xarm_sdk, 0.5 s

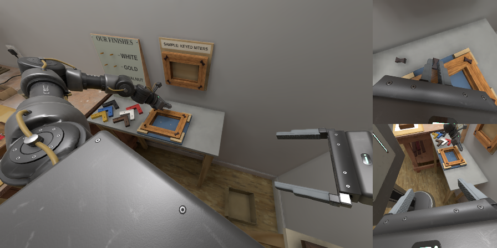R 326 -75 343, -8 79 -61, 97 21 14, 110. L 528 454 72, 63 -21 -74, -32 -95 0, 15. Camera 113 43 609, 52 34 -78, 55 -83 0
right.set_servo_cartesian([326.1, -74.7, 342.9, 167.3, -51.2, 111.9])
right.set_gripper_position(850)
left.set_servo_cartesian([527.7, 453.9, 72.4, -180.0, -41.9, -18.5])
left.set_gripper_position(114)

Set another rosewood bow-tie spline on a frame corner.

right.set_servo_cartesian([326.4, -75.0, 342.7, 167.3, -51.1, 111.9])
left.set_servo_cartesian([476.9, 526.0, 62.4, -180.0, -42.0, -27.8])
left.set_gripper_position(0)
